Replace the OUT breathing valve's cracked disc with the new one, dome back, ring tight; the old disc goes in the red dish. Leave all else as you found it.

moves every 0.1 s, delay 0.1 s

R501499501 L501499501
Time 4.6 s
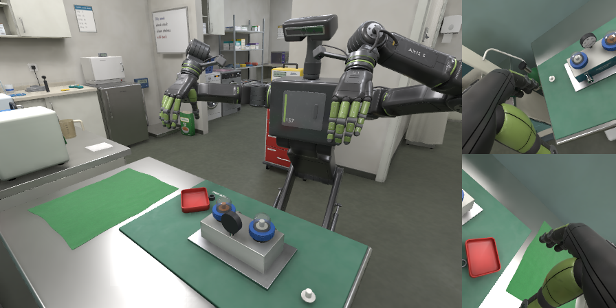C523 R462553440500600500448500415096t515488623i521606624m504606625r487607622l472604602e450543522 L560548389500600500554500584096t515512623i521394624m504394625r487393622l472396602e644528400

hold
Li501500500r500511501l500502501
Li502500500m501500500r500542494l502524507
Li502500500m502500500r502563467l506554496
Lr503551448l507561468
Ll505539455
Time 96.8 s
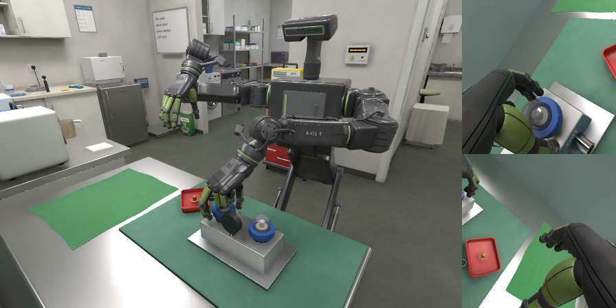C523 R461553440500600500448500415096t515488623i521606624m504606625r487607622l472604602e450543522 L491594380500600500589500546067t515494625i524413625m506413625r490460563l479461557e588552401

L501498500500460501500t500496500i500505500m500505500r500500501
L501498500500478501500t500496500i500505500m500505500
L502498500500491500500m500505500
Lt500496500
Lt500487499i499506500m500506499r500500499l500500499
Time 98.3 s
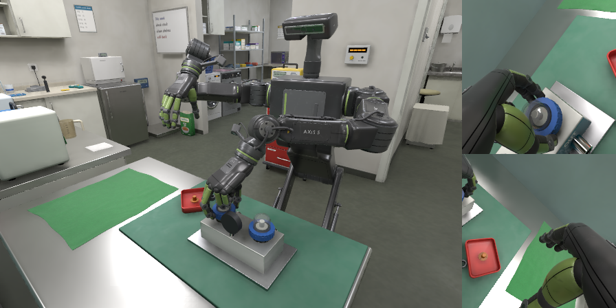C523 R462553440500600500448500415096t515488623i521606624m504606625r487607622l472604602e450543522 L491594380500600500592500539053t516487625i524420625m506419625r490460559l479460553e589552401

L501498500500541500500t499491499i500504499m500504499r500498499
L502499499500538500500t499492499r500499499
L501499500500526501500t499498500i500499500m500500499r500501500
L501499501500513501500t499502500i500497500m500497500
L502499500500502500500t499503500i500495501m500495501
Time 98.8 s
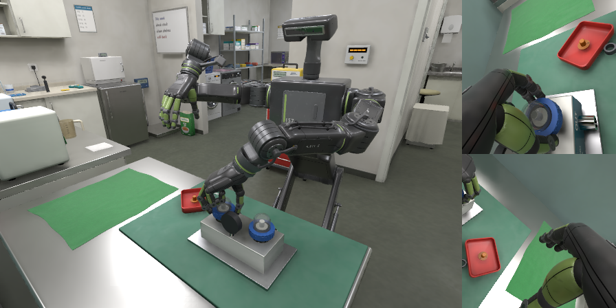C523 R461553440500600500448500415096t515488623i521606624m504606625r487607622l472604602e450543522 L491595380500600500597500474052t517488625i524422625m506421625r490458558l478459553e579554406

L502499501500492499500t499500500i500498500m500498501
L502499500499478499500t499502500i500497500m500497500
L502499501499466500500t499505500i500494500m500495500r500500502l500500502e529500484
L502499501500461501500t499504500r500500503l501502503
L502499501500459501500r500500504l501502503
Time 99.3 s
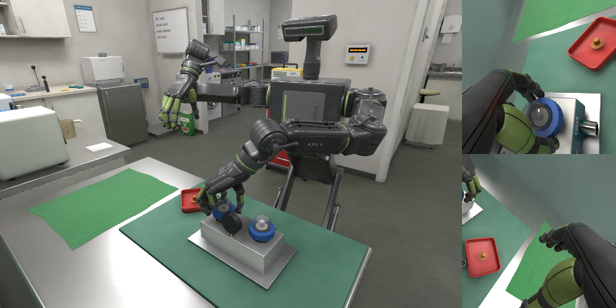C523 R461553440500600500448500415096t515488623i521606624m504606625r487607622l472604602e450543522 L491595380500600500600500500062t516492625i524416625m506415625r490459559l478459553e586555402

Re500500499 L501499501500458500500t499500500i500501500m500501500r500501505l500501505e500500500
L500498501500455500500t500496500m500503500e489506506
L500499501500450501500t500484499i499508500m500508499r500500501l500499501
L501498500500457501500t500497500i500505500m500505500r500500502l500500501
L502498500500474500500t500497500i500505500m500505500
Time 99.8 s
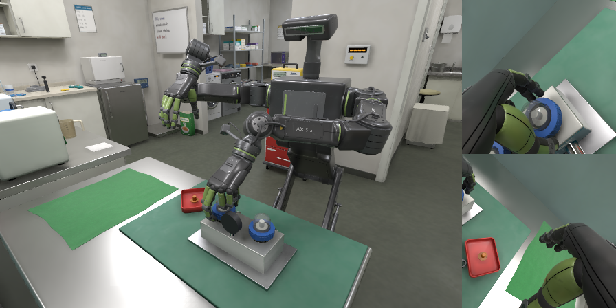C523 R461553440500600500448500415096t515488623i521606624m504606625r487607622l472604602e450543522 L491595380500600500563500578055t515487625i524417626m506418625r490460565l479461559e583553404

L502498500500489500500t501492500i500503500m500504500r500500501
Lt502474495i499511498m500512497r500500498l501499498
L502499500500501500500t504460489i498518497m500519495r500500497
L501499500500504500500t504463490i499516497m500517495r500500497l501499497
L501499500500517500500t502472494i499512499m500513497r500500497l500500498
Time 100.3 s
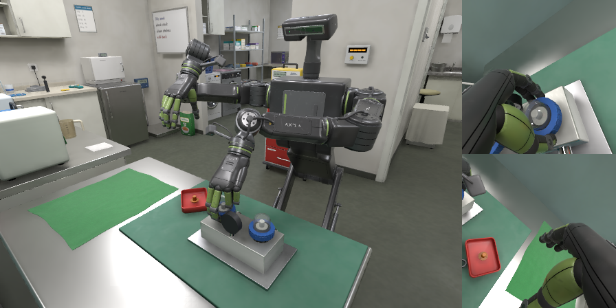C523 R462553440500600500448500415096t515488623i521606624m504606625r487607622l472604602e450543522 L491594380499600500551500586050t515485624i524421625m506420625r491460564l479460558e581553405

L501500500501536499500t501481496i499507499m500508498r500500497l500500498e518504491
L501500500501547499500t500489498i499503500m500504499r500500497l500500498e519503491
L501500500500547500500t500493499i500502500m500503500r499500497l500499498
L501499501500544501500t500496500i500499500m500501500r499500497l500499498e503502498
Re500500500 L501499500501542501500t499497500r500499498l500499498
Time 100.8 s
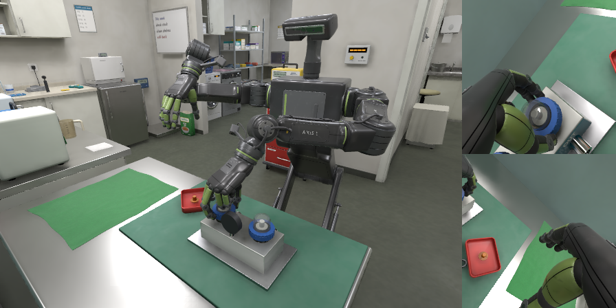C523 R462553440500600500448500415096t515488623i521606624m504606625r487607622l472604602e450543522 L491594380501600500591499541052t515486624i523420625m506420625r490460560l479460554e588555401

L501499500501540500500t499496500
L501499500500539500500t499494500i500502500m500502500r500499500
L501499502500529501500t500497500i500501500m500501500
L501499502500516501500t500501500i500499500m500499500r500501500l500500501
L501499501499504500500t500503500i500496500m500496500r500501500
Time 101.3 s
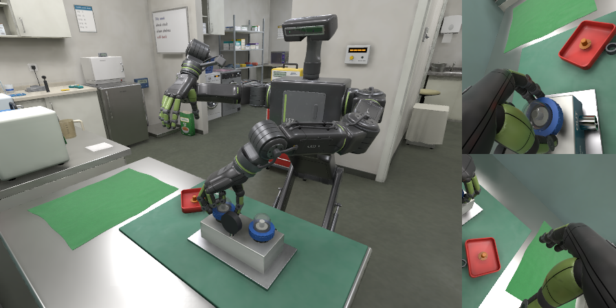C523 R461553440500600500448500415096t515488623i521606624m504606625r487607622l472604602e450543522 L491594380499600501596501473054t516488625i523420625m506420625r490459558l478459553e578554407

L501499501499495500500t499500500i500498500m500498500
L502499500500480499500t500501500i500497500m500497500
L503499500500467500500t500505500i500495500m500495500r500500502l500501501
L502499501500461501500l501502503
L502499501500460501500t500503500r500499504l501501504
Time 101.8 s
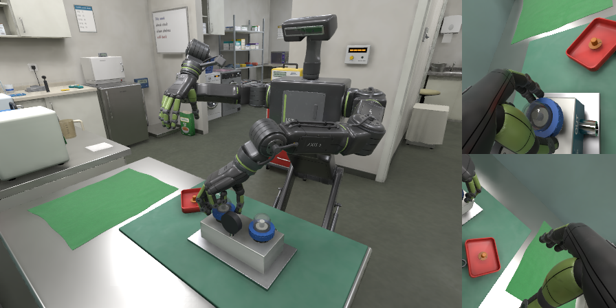C523 R461553440500600500448500415096t515488623i521606624m504606625r487607622l472604602e450543522 L491594380500600500600500497061t516492625i524415625m506415625r490460559l478459554e585555403

L501498501500459500500r500500504l501501504
Re500500499 L500498501500456500500t500498500i500502500m500502500r500500505l500500503e493495503
L500499501500451500500t500487499i500508500m500507499r500500502l500500501
L501499500500454501500t499496500i500505500m500505500r500500502l500500501
L501497500499470501500t499496500i500505500m501505501
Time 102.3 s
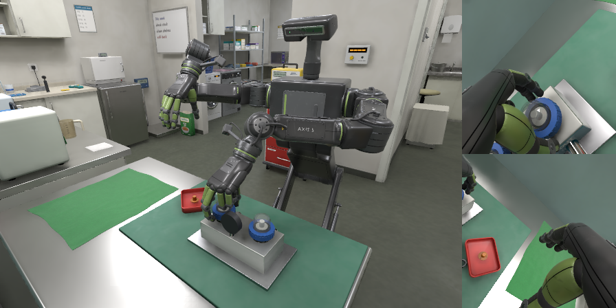C523 R461553440500600500447500415096t515488623i521606624m504606625r487607622l472604602e450543522 L491595380500600500572499569061t516491625i524415625m506415625r490460565l479461559e585553402

L502498500500486500500t501494500i500503500m500502501
L502499500t502480497i499509499m500508498r500499498l500500498
Lt503465492i499516498m499515496r500500497
Lt503461489i499518497m500517495l501500497
Lt502470493i499513498m500513497r500500497
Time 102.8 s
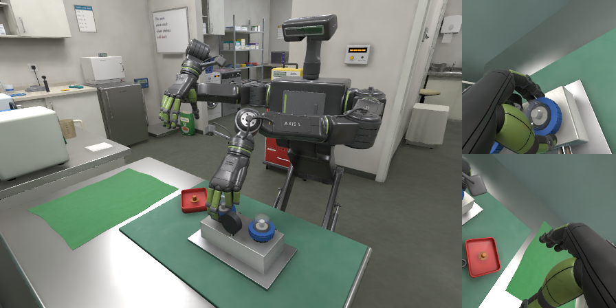C523 R461553440500600500447500415096t515488623i521606624m504606625r487607622l472604602e450543522 L491594380500600500550500587050t515486624i523421625m506420625r490460564l479461558e581552405

L501499499500501500500t501475495m500512498r500500497l501499498
L501499499500504500500t500484498i499508499m500507499l500500498
L501499500500514500500t499489499i499505500m500505500r500500497l500500498
L501499500500532500500t499492499i500503500m500503500l500500498
L502500500501546500500t499494499i500502500m500502500r499499498l500499498e520503489
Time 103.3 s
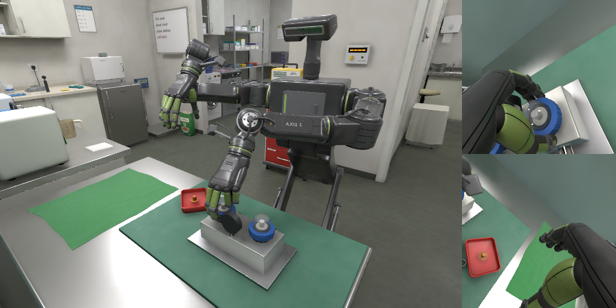C523 R461553440500600500448500415096t515488623i521606624m504606625r487607622l472604602e450543522 L491594380500600500557500582051t515487625i524421625m506420625r491460560l479460554e582552404

L502500500501547500500t500494500i500501500
L502499500500544501500t500495500m501501500r499499501l500499501e505502497
L501499500500542501500t499494500m501502500l500500502
L501499500500541500500t499490499i500504500m500503499
L501499500501540500500t498488499i499505500m500505499r500499499l500500499
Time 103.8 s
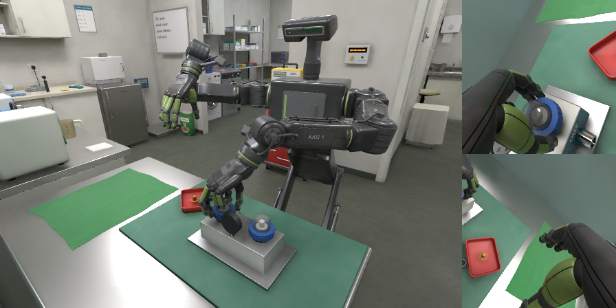C523 R462553440500600500448500415096t515488623i521606624m504606625r487607622l472604602e450543522 L491594380500600500599500515053t516488625i524421625m507420626r490459559l478459554e588554401

L501499501501531501500t499495500i500502500m500502500r500500499l500500499
L501499501500518501500t500501500i500499500m500499500
L501499501500506500500t500503500i500496500m500496500
L501499501500497500500t499500500i500499500m500499500
L501499501500484500500t499501500i500498500m500498500
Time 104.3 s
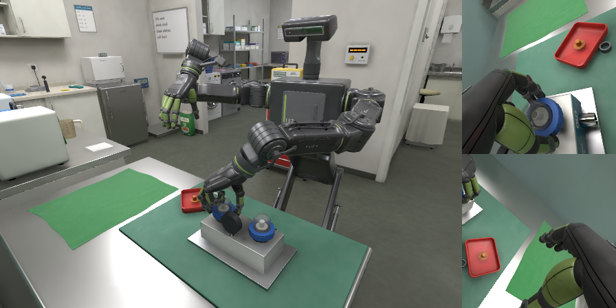C523 R461553440500600500447500415096t515488623i521606624m504606625r487607622l472604602e450543522 L491594380500600500596500471055t517490625i524420626m507419625r490459559l478459553e578554407

L502499501500470500500t499505500i500494500m500494500r500500501l501500501
L502499501500462500500t499506500i500493500r500501503l500500502e525498487
L502499501500460501500t499503500r500502503
L501498501500459501500r500502503l500500502
L501499501501456500500t500501500m500501500r500500505l501501505
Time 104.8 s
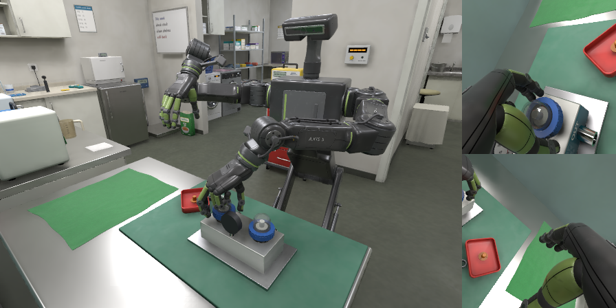C523 R462553440500600500448500415096t515488623i521606624m504606625r487607622l472604602e450543522 L491594380500600500597500523068t515495625i524413626m507413625r490460561l478459555e588554401

L500498501500451500500t501488500i499506500m500507499r500499503l501501503e484495507
L500498501500452501500t500495500i500504500m500505500r500499503l501501503
L501498500500467501500t500492499i500504499m500505500
L502497500500484500500t499498500i500504500m500503501
L503500500500494500500t500501500i500501500m500501500
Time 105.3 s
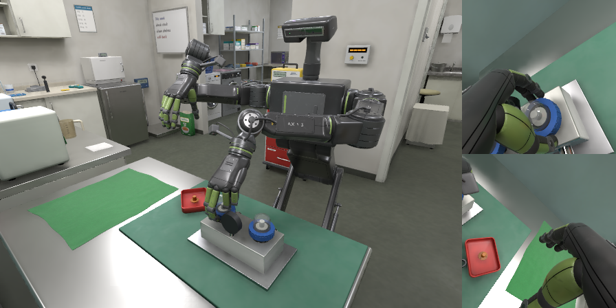C523 R461553440500600500448500415096t515488623i521606624m504606625r487607622l472604602e450544522 L490594380499600500554500584056t515488625i524417625m507418625r490460566l479461560e582551404

L502499500500499500500t501488499i499506500m500507499r500500498l500500499
L502499500500503500500t502471494i499514498m499514496r500500497l500500497
L501499501500511500500t503461489i498519497m499520495l501500497
L501499500500529500500t502468492i499515498m499516496r500500497
L501499500501544500500t501474494i499514498m500515497r500500497l501499497e520502489
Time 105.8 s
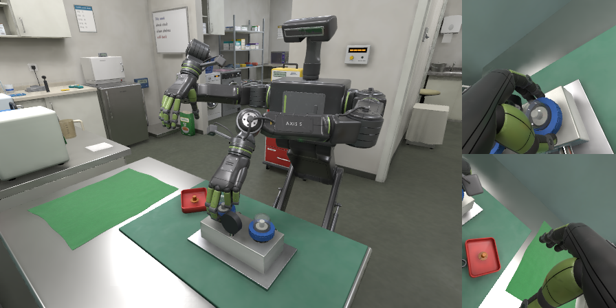C523 R461553440500600500448500415096t515488623i521606624m504606625r487607622l472604602e450544522 L491594380500600500555500583050t516485624i523421625m506420625r490460564l479461557e582551404

L501499500500547500500t499483497i500509499m500510498
L501499500500544500500t498488498i500506499m501508499r500500497l500500498
L501499501501542500500t498492499i500503500m501505499r500499497l500500498
L501499501501541500500t497494500i500502500m500504500l500500498
L501499500500541500500t497495500i500501500m500503500l500499499
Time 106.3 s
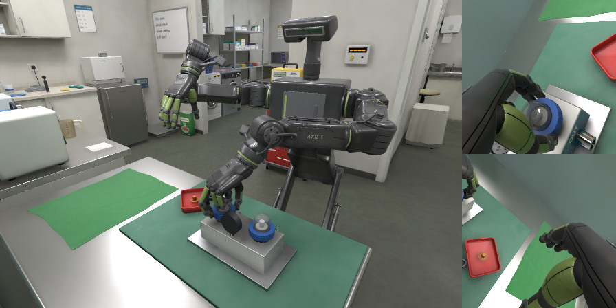C523 R461553440500600500447500415096t515488623i521606624m504606625r487607622l472604602e450544522 L491594380500600500598499519051t516487624i524421625m506421625r490460560l479460554e588554401

L502499500500534501500t499497500m500502500
L502499501500521501500t500499500i500500499m500500499r500501501l500500501
Lt500501500i500498500m500498500
L502499501499499500500t500503500i500496500m500495500
L502499500499487499500m500497500
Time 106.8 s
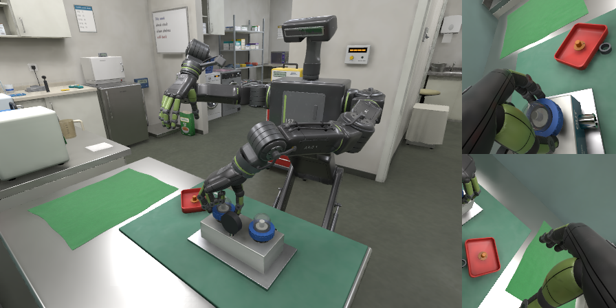C523 R461553440500600500448500415096t515488623i521606624m504606625r487607622l472604602e450544522 L491594380500600501596501471054t516490625i524421625m506420625r490460559l478460554e578554407

L502499500500472500500t500504499i500495500m500495500r500500501l500501501e525501485
L502499500500463501500t499504499i500494500m500495500r500500502l500500502
L502499501500460501500t499503500l500500503
L501499502500458500500r500500502l500500503
Re500500499 L500498501500457500500t500498500i499502500m500501500r500500502e497494501
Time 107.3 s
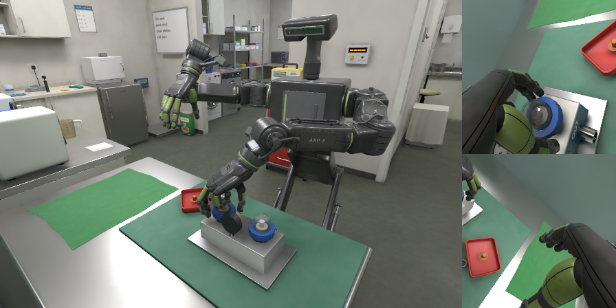C523 R462553440500600500448500415096t515488623i521606624m504606625r487607622l472604602e450543522 L491595380500600500596500528067t515495624i524412625m506413625r490460561l478460556e589553401

L500498501500453501500r500500502l500500502
L501499500500451501500t500495500i500506500m500505500r500499504l501501502
L501498500500464501500t500494500i500506500m500505500
L501498500500481500500i500505500m500505500
L502499500500492500500t499500500i500501500m500501500
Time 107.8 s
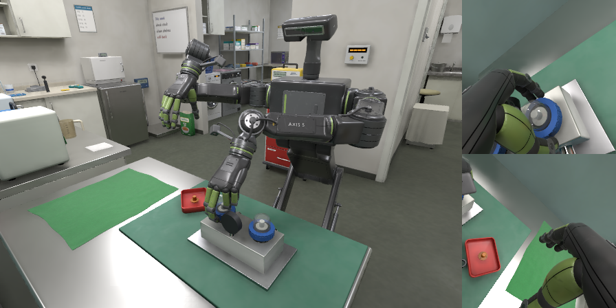C523 R461553440500600500447500415096t515488623i521606624m504606625r487607622l472604602e450543522 L490594380499600500555500583058t515490624i524418625m506417625r490460566l479461559e582551404

Lt500491499i500504500m500504499r500500499
L502499500t501477497i499511499m500510498r500500497l500499498
Lt503464492i499518498m499517496l501500497
L501498500500501500500t502470494i499514498m499514497r500500497l501500497
L501499500500503500500t501479496i499510498m500509498r500500497l501499497
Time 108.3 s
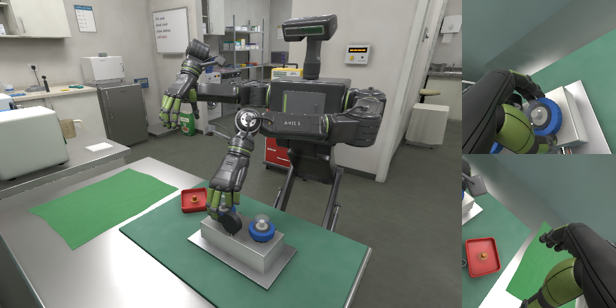C523 R461553440500600500448500415096t515488623i521606624m504606625r487607622l472604602e450543522 L491595380499600500549500587050t516486624i524422625m506421625r490460564l479461558e581550405

L502499500500508500500t500486498i499506499m500505499l500500498
L502499500500525500500t499490499i499504500m501503500r500500497l500500498
L501499500501542499500t499494500i500502500m500501500l500500498e520505490
L502499500501548500500t499496500i500501500r500500497l500499498
L502499500500545501500t499497500i500501500m500501500r499499499
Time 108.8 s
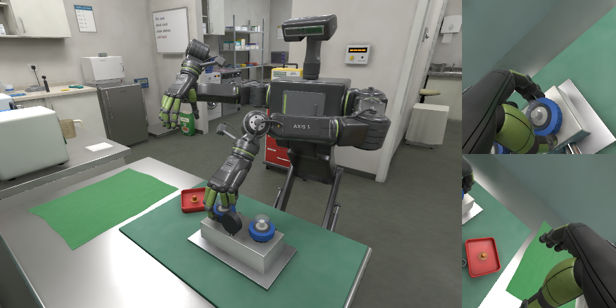C523 R461553440500600500447500415096t515488623i521606624m504606625r487607622l472604602e450543522 L491594380501600500576499565052t516487624i524421625m506420625r491460560l479461554e586552402

L501500500500543501500r499498500l500499500
L501499500500541500500t498493499i500503500m500502500
L501499500500541500500t498489498i499505499m500504499r500499499l500499500
L501499500500536500500t499493500i500503500m500502500
L501499501501523501500t500499500i499500500m500501500r500501500l500501500
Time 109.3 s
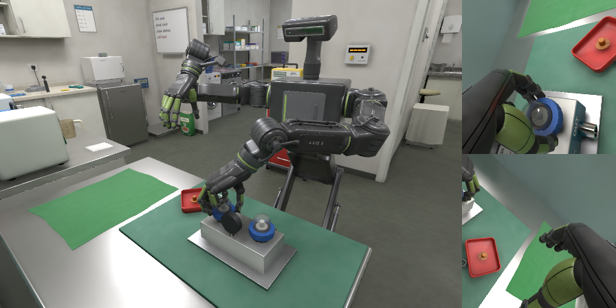C523 R461553440500600500448500415096t515488623i521606624m504606625r487607622l472604602e450543522 L491594380500600500599500485052t516488624i524421625m506421625r490458558l478459553e580555405

L501499501500511501500t500502500i500498500m500498500l500501500
L501499501500501500500t499504500i500495500m500495500
L501499501500490500500t499501500i500498500m500498500
L502499500500475500500t499502500i500497500m500497500e523501485
L502499501500464500500t499504500i500495500m500495500r500500502l501500502
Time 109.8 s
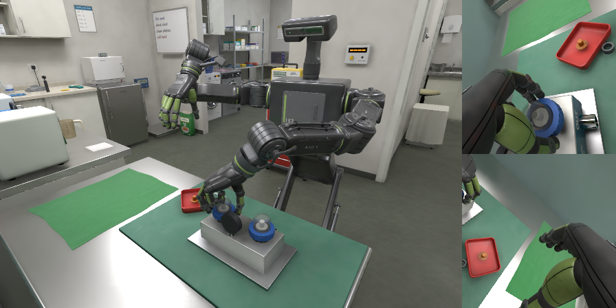C523 R461553440500600500448500415096t515488623i521606624m504606625r487607622l472604602e450543522 L490594380500600500597500477059t517491625i524418625m506417625r490459559l478460553e579555406

L502498502500460500500t499503500r500500504
L501499502500459501500i500496500l500500502
L501499501500458501500t499498500i500501500m500501500r500500505l500501505e500495500
L501499500500454501500t499494500i500503500m500503500
L500498500500450501500t499498500i500502500m500502500
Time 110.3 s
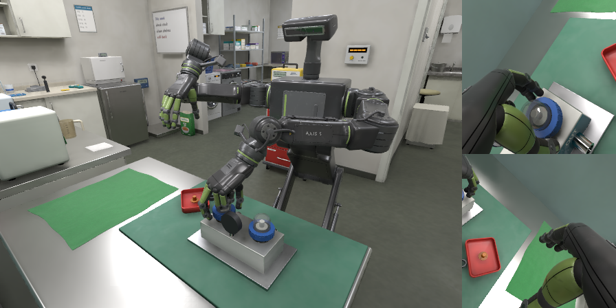C523 R461553440500600500448500415096t515488623i521606624m504606625r487607622l472604602e450543522 L491595380500600500589500546066t516494625i524413625m506413625r490459563l478460556e589553401

L501498500500460501500t500496500i500505500m500505500
L501498501500478500500t500496500i500505500m500505500
L502498500500491499500i500505500m500505500
Lt500499500i500501500m500501500
L502499500500502500500t501486498i499506499m500507498r500500499l501500499
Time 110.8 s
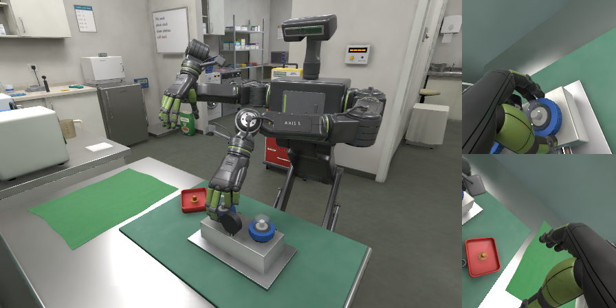C523 R461553440500600500447500415096t515488623i521606624m504606625r487607622l472604602e450543522 L490594380500600500550500587054t515488625i524419625m506419625r490459566l478461559e581550405

L502499501500506500500t502471494i499514498m500513497r500500497l501500497
L502499501501521500500t503464490i498518497m500517495
L501499500501540500500t501471494i499514498m500514497r500500497l501500497
L501499500500547500500t500478496i499512499m500512498r500500497l501500498e518505491
L501499500500545501500t499485498i500509499m500509499l500500498
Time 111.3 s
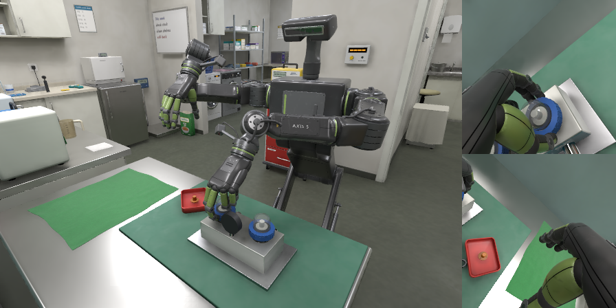C523 R461553440500600500448500415096t515488623i521606624m504606625r487607622l472604602e450543522 L491595380500600500574499567049t516485624i524421625m506420625r490459563l479461556e586552402

L501499500501543500500t499490499i499505500m500506500r500500497l500500498e500505501
L501499500501541500500t498492499i499504500m500504500l500500498
L501499500500541500500t498494500i499503500m500503500r500499497l500499498
L501499500500538500500t498496500i500502500m500502500r500499499l500499499
L502499501501526500500t499498500i500501500m500501500r500500501l500500501
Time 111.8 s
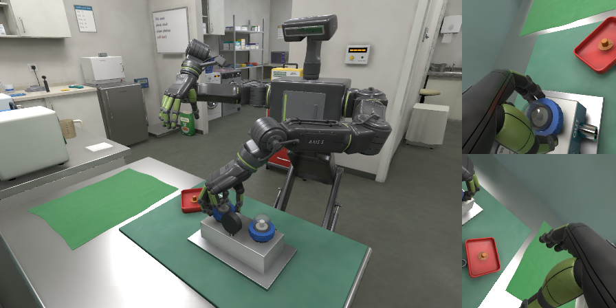C523 R461553440500600500447500415096t515488623i521606624m504606625r487607622l472604602e450543522 L491594380500600500600500494052t516488625i524421626m506421625r490459559l479460553e584555403

L502499501501513500500t500500499i500499500m500498500
L502499501500502500500t500502500i500496500m500496500
L502499501500492500500t500501500i500498500m500497500
L502499501500478500500t500503500i500496500m500496500
L502499501500466500500t499505500i500494500m500494500r500500502l500500502e528501485
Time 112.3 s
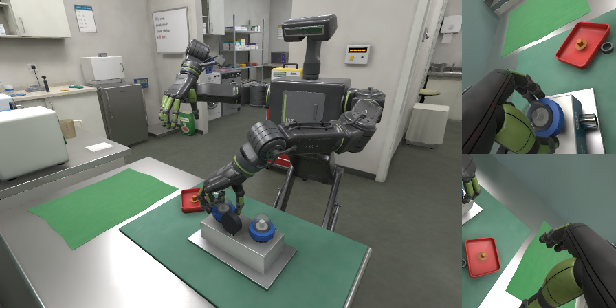C523 R461553440500600500448500415096t515488623i521606624m504606625r487607622l472604602e450543522 L491594380500600500597500475057t516490625i524419626m506418625r490459560l479460554e579554406

L502499501500460501500i500494500r500500504l500501504
L501499501500459501500t499502500r500500504
Re500501499 L500499502500458500500t499499500i500500499m500501500r500500504l501500504e500500500
L500498501500455500500t500495500i500502500m500503500e489505506
L500499501500450501500t500483499i499508500m500508499r500500499l500499499
